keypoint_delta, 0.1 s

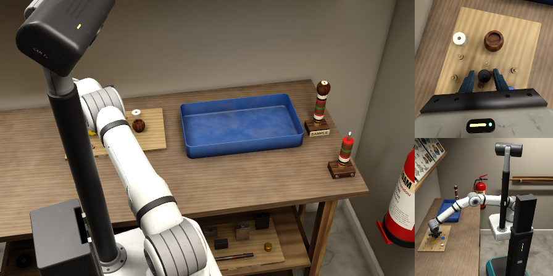R -343 1105 1267, 43 87 22, 46 0 -89, 42. Base. Camera 1138, -1 68 74, 100 2 0

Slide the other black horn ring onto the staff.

R500505500500500500500500500 B500500500
